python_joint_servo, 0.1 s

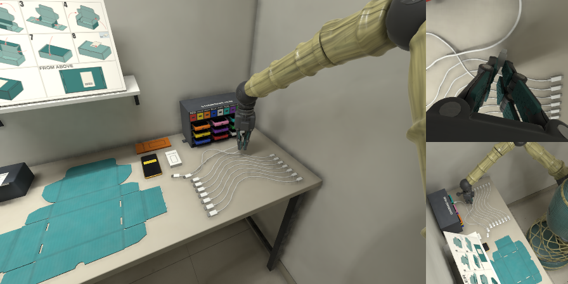R joints 134 11 26 88 -32 -55 37, 825 -104 61, 0 -1 -100, -9 -100 1, 11. Torso joints 485. Base. Camera 139 3 532, 83 3 -56, 3 -100 0
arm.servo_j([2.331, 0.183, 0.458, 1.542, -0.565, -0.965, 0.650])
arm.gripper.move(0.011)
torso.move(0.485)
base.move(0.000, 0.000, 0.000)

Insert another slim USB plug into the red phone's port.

arm.servo_j([2.299, 0.194, 0.530, 1.525, -0.622, -0.991, 0.419])
arm.gripper.move(0.000)
